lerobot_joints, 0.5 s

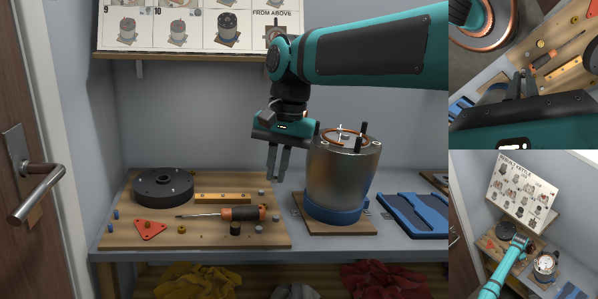R joints -34 -22 123 5 81 39, 354 218 146, -7 5 -100, 10 99 4, 11. Base. Camera -226 185 451, 89 22 -41, 25 -97 3
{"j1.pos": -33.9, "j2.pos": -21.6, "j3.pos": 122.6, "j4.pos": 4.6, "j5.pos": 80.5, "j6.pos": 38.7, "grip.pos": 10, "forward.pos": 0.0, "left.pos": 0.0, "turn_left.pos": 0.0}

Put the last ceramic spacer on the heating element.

{"j1.pos": -18.6, "j2.pos": -20.6, "j3.pos": 112.8, "j4.pos": 4.3, "j5.pos": 92.7, "j6.pos": 31.7, "grip.pos": 8, "forward.pos": 0.0, "left.pos": 0.0, "turn_left.pos": 0.0}
